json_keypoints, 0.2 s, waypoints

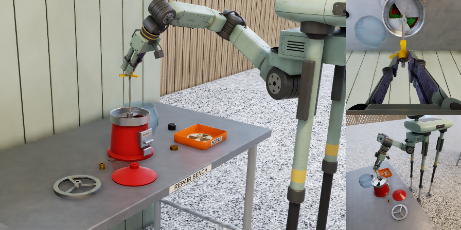R 714 229 322, 57 0 -82, 1 100 0, 21. Base. Camera -368 1381 645, 58 -76 -30, -79 -62 2
{"arm": {"points": [645.0, 229.5, 420.3, 713.7, 208.6, 322.0, 714.0, 249.4, 322.0]}, "base": [0.0, 0.0, 0.000]}

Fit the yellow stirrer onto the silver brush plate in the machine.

{"arm": {"points": [645.4, 230.1, 341.8, 713.7, 219.1, 243.3, 713.9, 239.1, 243.3]}, "base": [0.4, 0.5, 0.000]}
